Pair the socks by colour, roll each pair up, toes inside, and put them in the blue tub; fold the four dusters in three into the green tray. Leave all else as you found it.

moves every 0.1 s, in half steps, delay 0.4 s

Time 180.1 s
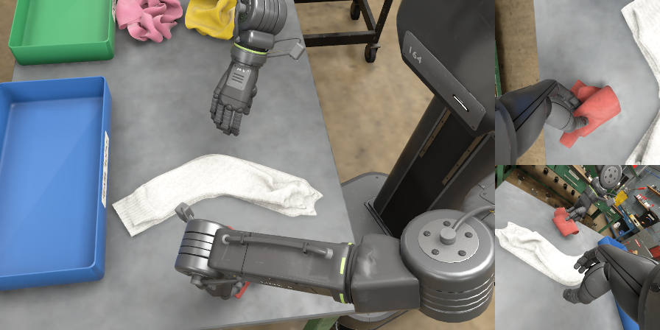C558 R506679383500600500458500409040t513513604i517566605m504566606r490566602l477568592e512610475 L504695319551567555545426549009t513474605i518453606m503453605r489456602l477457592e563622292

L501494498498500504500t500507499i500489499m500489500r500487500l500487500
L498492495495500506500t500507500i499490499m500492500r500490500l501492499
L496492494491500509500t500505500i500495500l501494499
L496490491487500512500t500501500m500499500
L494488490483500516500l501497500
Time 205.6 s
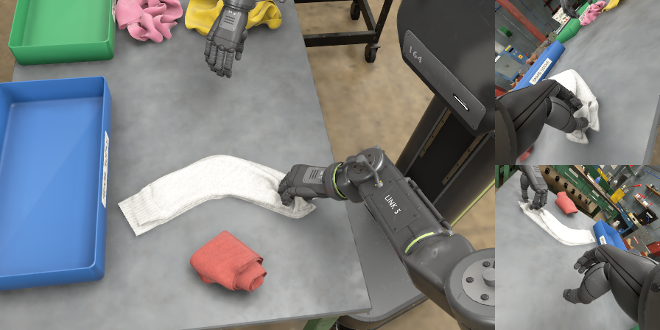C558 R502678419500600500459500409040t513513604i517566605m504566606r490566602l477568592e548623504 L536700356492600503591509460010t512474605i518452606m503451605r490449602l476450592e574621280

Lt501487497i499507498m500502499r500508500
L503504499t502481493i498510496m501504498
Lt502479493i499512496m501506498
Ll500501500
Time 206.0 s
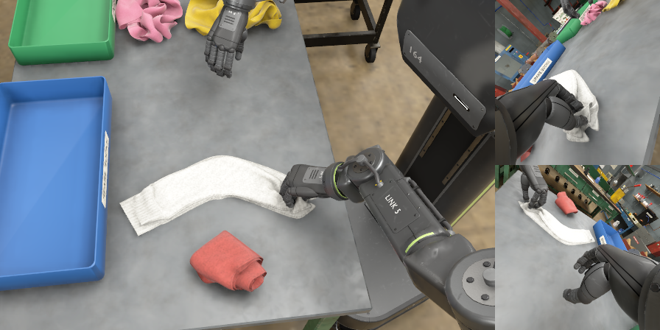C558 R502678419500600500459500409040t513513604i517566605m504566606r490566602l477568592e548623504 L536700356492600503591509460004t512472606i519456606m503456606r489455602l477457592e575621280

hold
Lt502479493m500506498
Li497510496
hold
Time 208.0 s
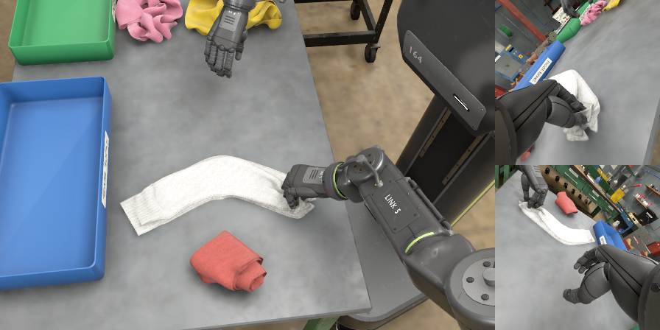C558 R502678419500600500459500409040t513513604i517566605m504566606r490566602l477568592e548623504 L536700356492600503591509460001t512471606i520458605m503456605r489462602l477460592e574621280

L488472505486506470500
L482476509484506470500i497511496e462414571
L479476512484506470500e466432572
L475478514482508469500e468454569
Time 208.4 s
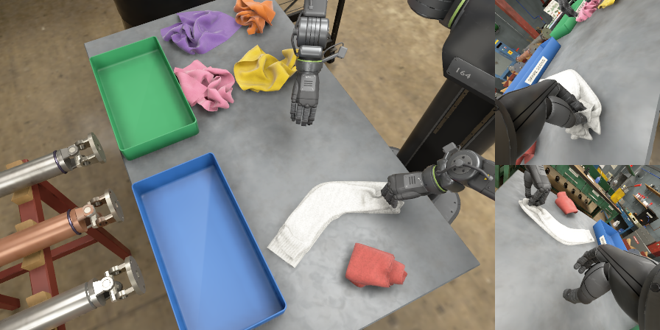C562 R536690390500600500489500401040t513513604i517566605m504566606r490566602l477568592e553635485 L587708340502600500599498487000t512470606i520458605m503456605r489462602l477460592e643623283

L468484507494508463500e452484546
L466492509493508462500i495509496e454514536
L465498510493506462500e455538529
L465504510493508462500e455556526
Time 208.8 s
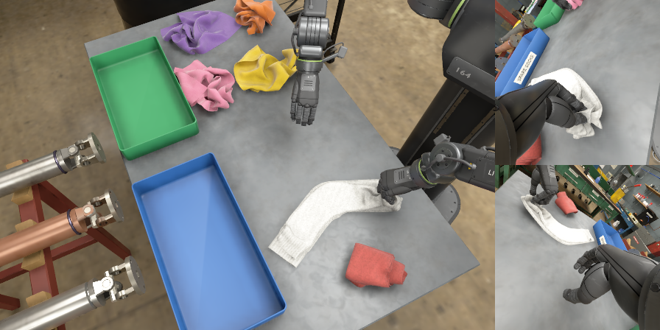C562 R536690390500600500489500401040t513513604i517566605m504566606r490566602l477568592e553635485 L585704341522598496596478484000t512470606i521459605m503456605r489462602l477460592e634608292

L465506510493508465500i498511496e454570527
L465510510494508466500e454570533
L466512509493506470500e455572537
L470518507493506473500e459564541
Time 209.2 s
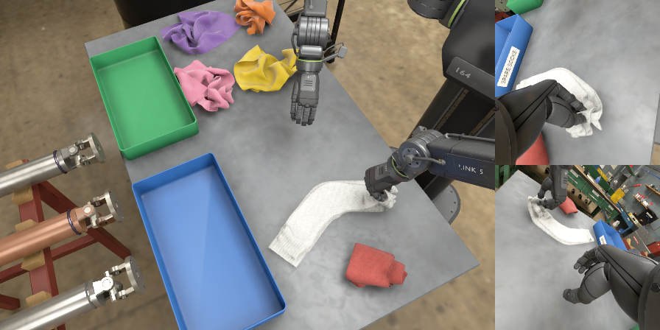C562 R536690390500600500489500401040t513513604i517566605m504566606r490566602l477568592e553635485 L579702342542590490588456482000t511469606i519458605m503456605r489462602l477460592e626608299

L473520507493506479500e465558541
L477524506494506480500e466552543
Re499498499 L482522507496504484500e473548538
L490516504
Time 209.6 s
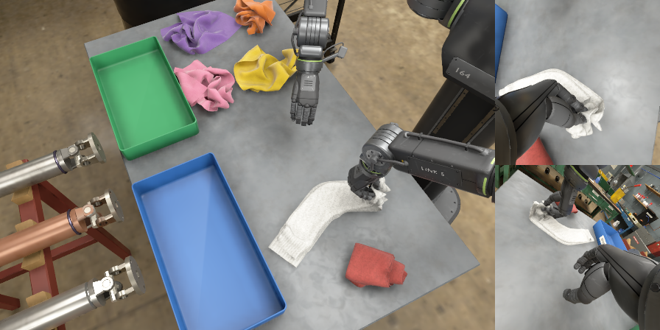C562 R536690390500600500489500401040t513513604i517566605m504566606r490566602l477568592e553635485 L573703343560579485576438480000t511470606i521460605m503456605r489462602l477460592e618620304

L496508501499502496500
hold
hold
hold
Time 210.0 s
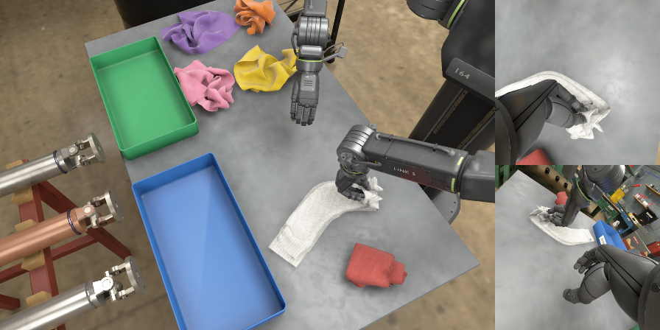C562 R536690390500600500489500401040t513513604i517566605m504566606r490566602l477568592e554635485 L568707344570569480566427480000t511470606i521460605m503456605r489462602l477460592e612631312

hold
L499500501
L492500503e499514507
L487500504e494522511
L487498504e496522510
L492500503
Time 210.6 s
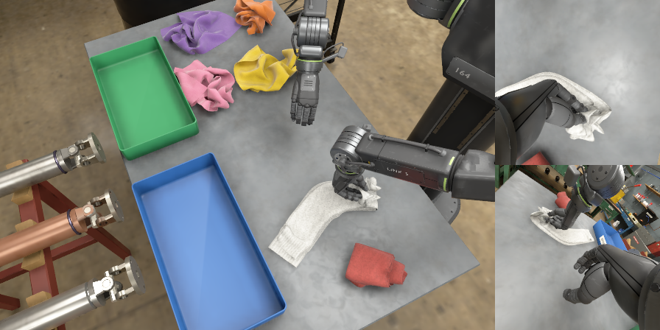C562 R536690390500600500489500401040t513513604i517566605m504566606r490566602l477568592e553635485 L568708344570568479565427480000t511470606i521460605m503456605r489462602l477460592e611632313

hold
hold
hold
hold
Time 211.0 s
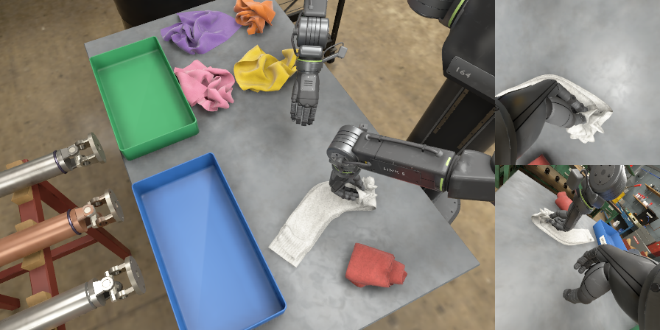C562 R536690390500600500489500401040t513513604i517566605m504566606r490566602l477568592e554635485 L565708345570568480565427480000t511470606i521460605m503456605r489462602l477460592e611635314

L503498500499500501500t503482493i496506497m500504498r500498500l500498500
L503496500t502493497i497499500m500497500r499491501l499492501e500508500
L501494501499500504500t502505499i498488501m500490500r499482502l499485501e506510494
L501494501500500506500t503509499i499486501m500487500r499484500l500485500e504514493
L497494503503500508500t503510500i499483499m500489500r501489499l501487499e507512490
L496492501503500511500t501507500i499489499l501493499
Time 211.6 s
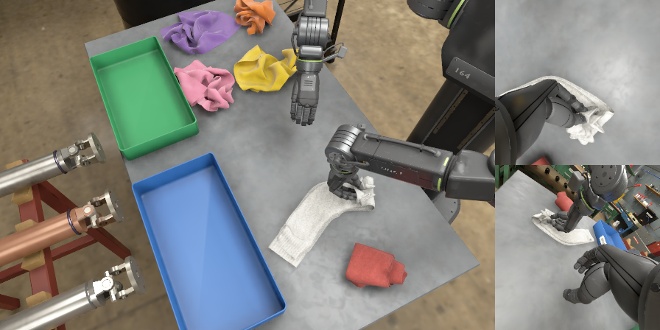C562 R536690390500600500489500401040t513513604i517566605m504566606r490566602l477568592e554635485 L565708345570568479565427480000t511470606i521460605m503456605r489462602l477460592e611635314

L493488501504500518500t500502500i499496500m500498500e513510479
L492488503507500524500e522510469
L493486504510500530500i500501500e525514463
L494484503510500532500e528506460
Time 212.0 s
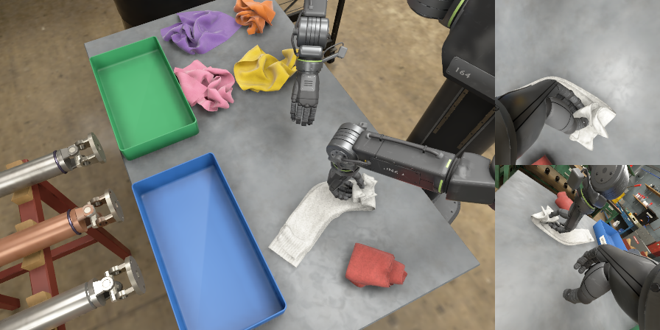C562 R536690390500600500489500401040t513513604i517566605m504566606r490566602l477568592e553635485 L564707345568571480568429480022t513478605i518444605m503443605r489443602l476442592e612637312

L494482503510500532500
L496478501510500535500
L499476501512500537500
L504476499513500538500e546508453
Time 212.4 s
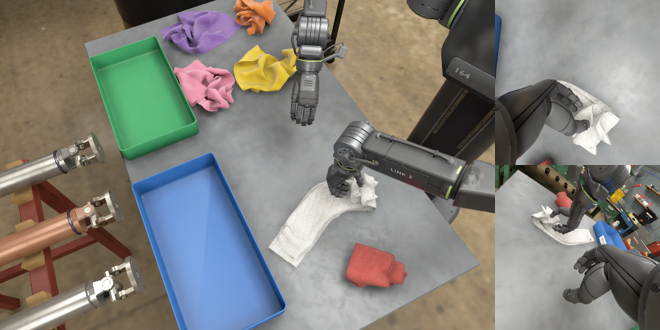C562 R536690390500600500489500401040t513513604i517566605m504566606r490566602l477568592e554635485 L562705346557580482577440477025t513479605i517442605m503442605r490442602l477440592e616638306

L508474497513500538500e553516451
L514476497512500537500e552516456
L511482497509500525500e535506470
L508490500e518500484
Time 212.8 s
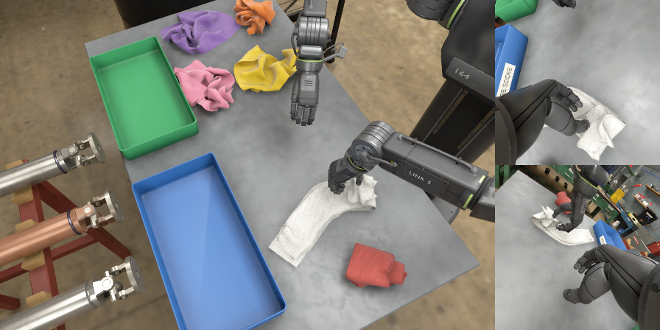C562 R536690390500600500489500401040t513513604i517566605m504566606r490566602l477568592e554636485 L560703346541590487586457474025t513479605i517442605m503442605r490442602l477440592e621637300

Le503498497
hold
hold
hold
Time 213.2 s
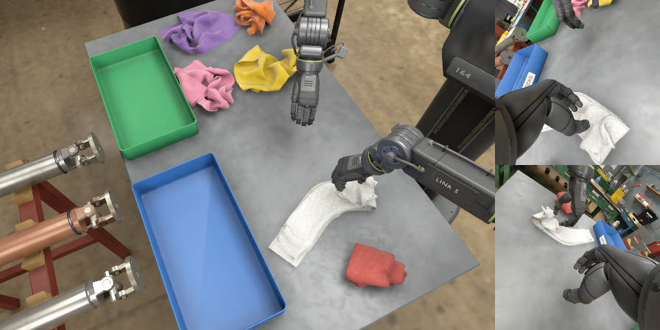C562 R536690390500600500489500401040t513513604i517566605m504566606r490566602l477568592e553635485 L561699346521597493593478472025t513479605i517442605m503442605r490442602l477440592e629639293

L511494497501496510500t500501500i500499500m500499500r500499500l500499500
L518488496504492518500t500507500i500493500m500494500r500493500l500493500
L525486494506490528500t500510500i500490500m500490500r500490500l501492500
L530488493509488534500l500493500
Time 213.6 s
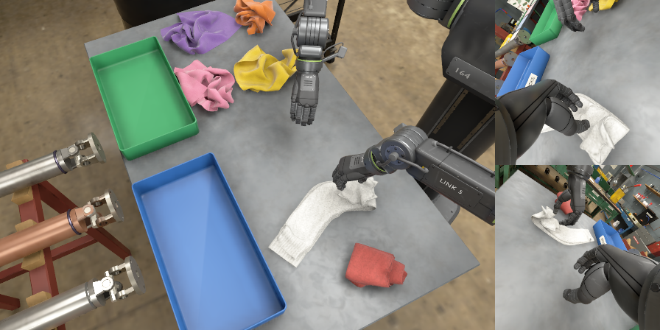C562 R536690390500600500489500401040t513513604i517566605m504566606r490566602l477568592e554635485 L561699346520598494594479472025t513479605i517442605m503442605r490442602l477440592e630639292

L535492493509486537500l500496500
L540496491512486540500
L547504493509484542500
L551512491507484544500
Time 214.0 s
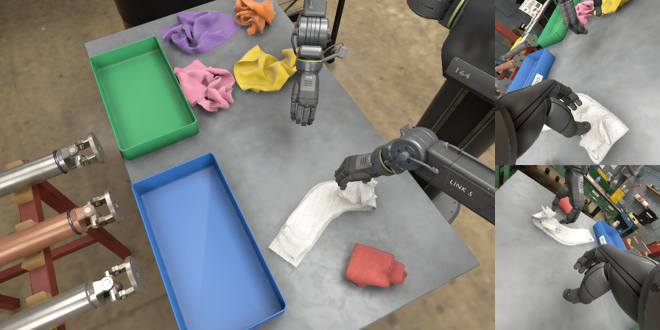C562 R536690390500600500489500401040t513513604i517566605m504566606r490566602l477568592e554635485 L563697346511599496596488475036t513485605i517436605m503436605r490436602l477435592e634640289

L552522493506484545500
L548530491506486542500
L535538495505488535500
L520544497503492528500
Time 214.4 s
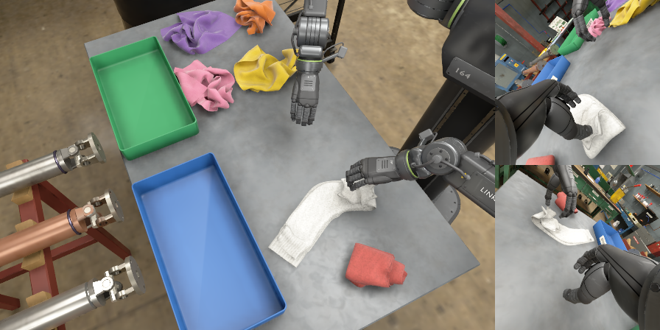C562 R536690390500600500489500401040t513513604i517566605m504566606r490566602l477568592e554635485 L568697344488599502598512483044t513489605i517432605m503432605r490432602l477431592e647647284

L504550501502496521500
L496550501500498514500e523544522
L496536501e509524514
hold
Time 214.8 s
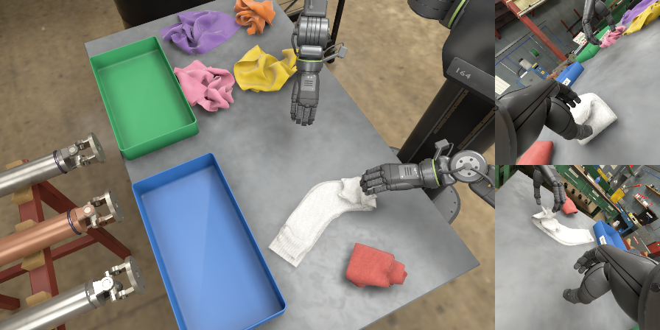C562 R536690390500600500489500401040t513513604i517566605m504566606r490566602l477568592e554635485 L575701343464593503593536492045t513489605i517432605m503432605r490432602l477431592e664662284

L501506499
hold
hold
hold
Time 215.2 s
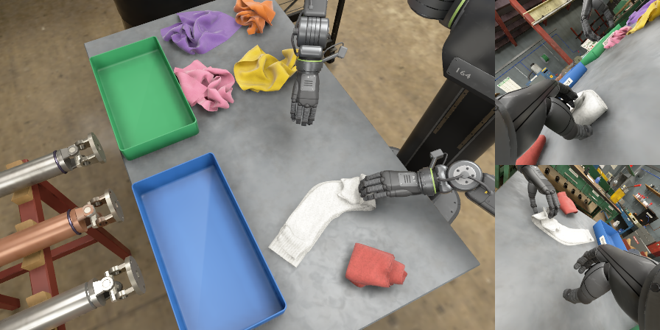C562 R536690390500600500489500401040t513513604i517566605m504566606r490566602l477568592e553635485 L574709343455589503589545494045t513489605i517432605m503432605r490432602l477431592e669671288

L501500501t500494500i500505500m500505500r500505500l500504500
L501500501501500501500
L499502501t500494500i500505500m500505500r500505500l500504500
Lt500495500i500505500m500505500r500505500l500504500
L500502500t500496500i500505500m500505500r500505500l500504500
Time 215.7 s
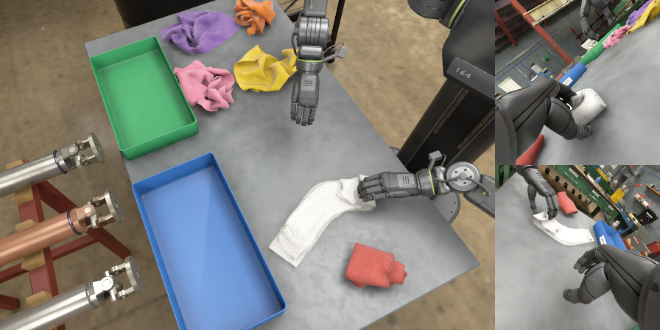C562 R536690390500600500489500401040t513513604i517566605m504566606r490566602l477568592e553635485 L574709343455589503589545495044t513489605i517432605m503432605r490432602l477431592e669671288

L500502500t500496500i500505500m500506500r500505500l500504500
L500502500t500496500i500505500m500506500r500505500l500504500
L499502501t500495500i500505500m500506500r500505500l500504500
L500504500t500495500i500505500m500506500r500505500l500505500
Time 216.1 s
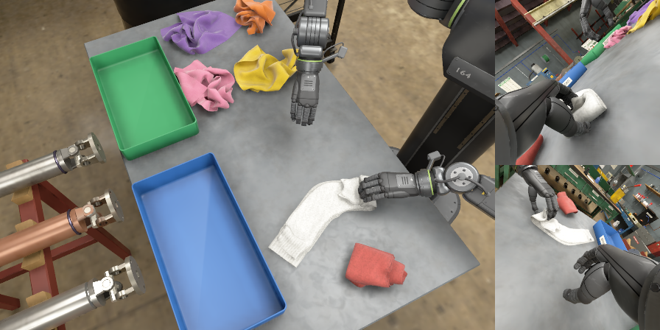C562 R536690390500600500489500401040t513513604i517566605m504566606r490566602l477568592e553635485 L574710343454589503589546495030t513482605i517439605m503439605r490439602l477437592e669671288

L500504500t500495500i500505500m500506500r500505500l500505500
L500504500t500494500i500506500m500506500r500505500l500506500
L499502501t500494499i500506499m501507499r500505500l500506500
L499504501t500493499i500507499m501507499r500505500l500506500
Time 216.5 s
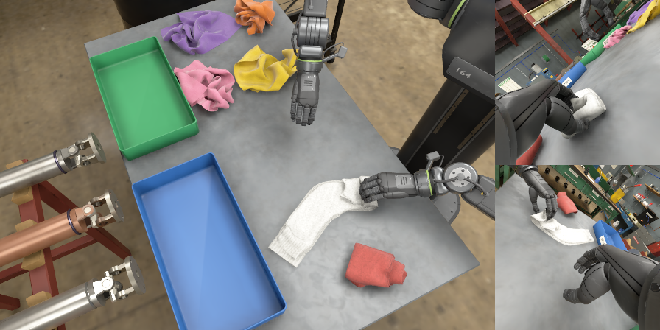C562 R536690390500600500489500401040t513513604i517566605m504566606r490566602l477568592e553635485 L573710343454589503589546495020t513478605i517444605m503446606r490445602l477442592e668671288

Lt500493499i500506500m500507499r500505500l501506500
L500504500t500498499i500506500m500507499r500506500l501506500
L500504500i500507499m500506499r500506500l500506500
Li500509498m500502498r500506499l500506500
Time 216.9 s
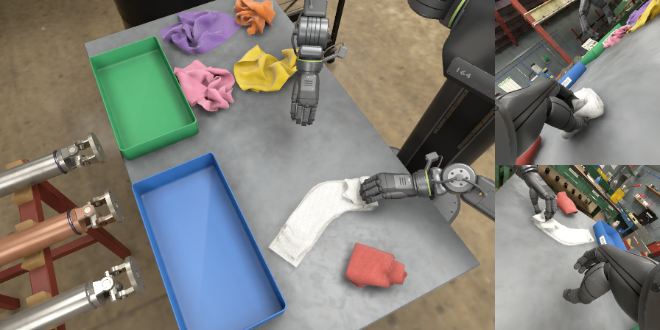C562 R536690390500600500489500401040t513513604i517566605m504566606r490566602l477568592e553635485 L573711343454589503589546495011t513474605i518450605m503452606r490452602l476450592e668672289

L500506500t500492498i500505498m500503498r500506499
Lt501487497i499506497m501504498
Lt501483495i499508496m501506497
Lm501505498
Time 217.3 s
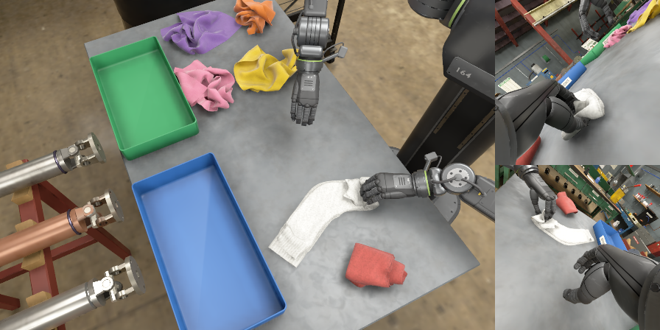C562 R536690390500600500489500401040t513513604i517566605m504566606r490566602l477568592e553635485 L572711343454589503589546495009t513476605i518454606m503455606r489457603l476457592e668672289

Li499509497r501504498
L503504500m500505498
hold
hold
L500494500500500489500
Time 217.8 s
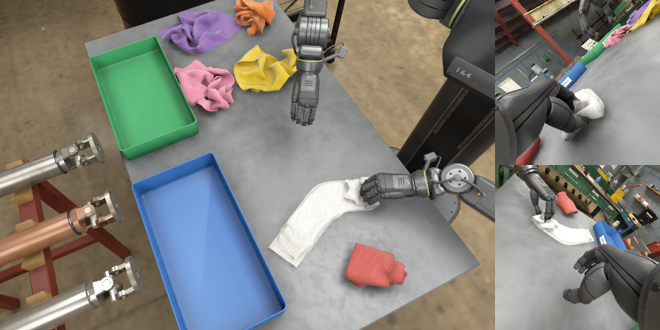C562 R536690390500600500489500401040t513513604i517566605m504566606r490566602l477568592e553635485 L572711343454589503589546495007t513474605i518453606m503455606r489460603l477460592e668672289

L497484500498498479500
L494476500498498470500
L494472500498498465500
L493470501498496459500
L490470501498496456500e419428494
L484470502498496453500
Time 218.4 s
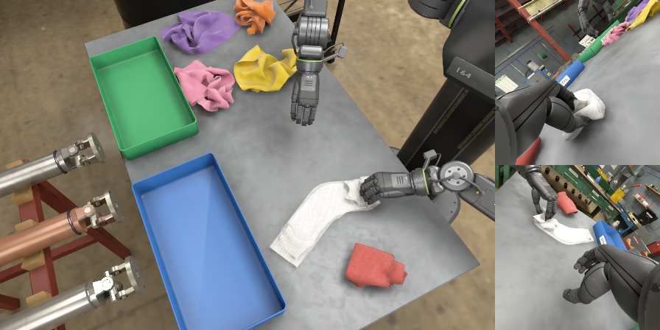C562 R536690390500600500489500401040t513513604i517566605m504566606r490566602l477568592e553635485 L572709343463593502593537495006t513473605i518454606m503455606r489461602l477460592e663668287

L480472500497496452500
L477476500498494451500
L476482499498494453500
L476484502501496456500
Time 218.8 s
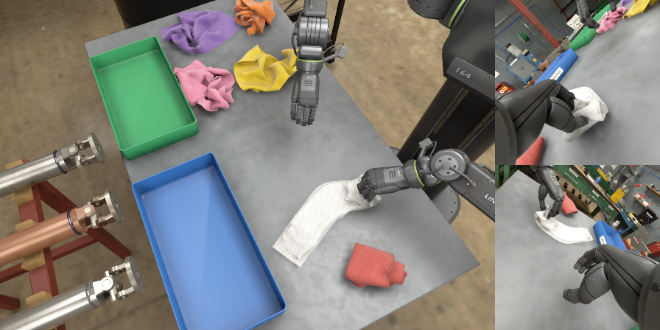C562 R536690390500600500489500401040t513513604i517566605m504566606r490566602l477568592e553635485 L571706343483599501599517497006t513473605i518455606m503456606r489462602l477460592e654660286

L476488502501496459500e432450532
L479490502500496463500e439446530
L480492500500496469500e445446530
L486494500e465466521
